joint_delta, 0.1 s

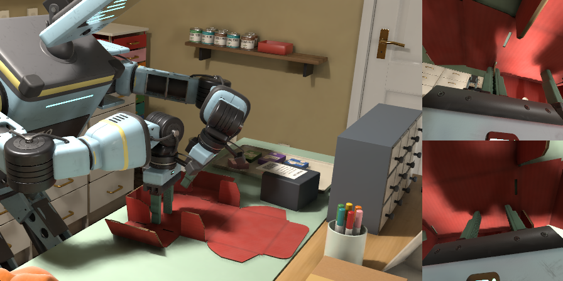R joints 116 20 -81 94 82 -96 62, 521 -53 15, 2 0 -100, 19 -98 0, 54. L joints 119 25 -84 84 110 -102 73, 487 102 38, -44 -9 -90, 19 -98 0, 3. Torso joints 299. Base. Camera 1267 -1124 622, -48 82 -31, 85 52 6

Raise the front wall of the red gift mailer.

R515501513511520476505501 L491501495506489513504502 B500500500
